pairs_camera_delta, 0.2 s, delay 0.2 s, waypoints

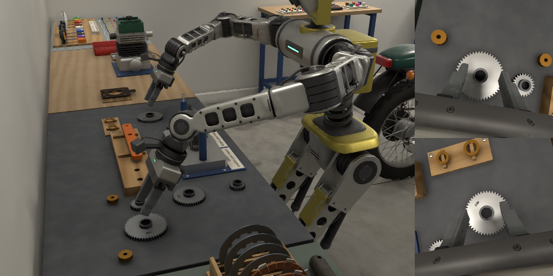R -210 -138 1671, -47 85 24, -27 -40 88, 51. L -145 149 1056, -47 85 24, -28 -40 87, 51. Base. Camera 648, -1 -91 -42

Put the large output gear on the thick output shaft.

R: position x=+0 y=-1 z=+0 | L: position x=+1 y=+32 z=+14 rotation rx=-0.3 ry=-0.2 rz=+0.0 | base forward=-1 left=+0 turn_left=+0.0
